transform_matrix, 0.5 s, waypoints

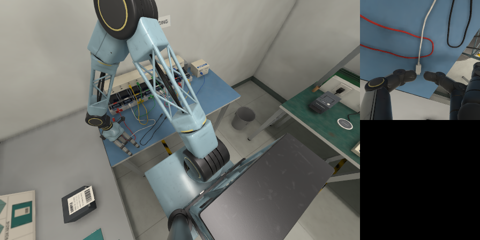R 488 283 850, -7 -2 -100, -94 -34 7, 15, tips 0 -20 158, 30 125 157, 0 18 160, -30 125 157. Base. Camera -3 164 1631, 44 -31 -85, -57 -82 0
matrix: 0.337 -0.939 -0.066 0.488 -0.942 -0.336 -0.022 0.283 -0.001 0.069 -0.998 0.850; gripper: 0.015; thumb: 0.000 -0.020 0.158; index: 0.030 0.125 0.157; middle: 0.000 0.018 0.160; ring: -0.030 0.125 0.157
base: 0.000 0.000 0.000

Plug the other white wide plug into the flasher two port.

matrix: 0.324 -0.944 -0.068 0.492 -0.946 -0.323 -0.020 0.269 -0.003 0.071 -0.997 0.810
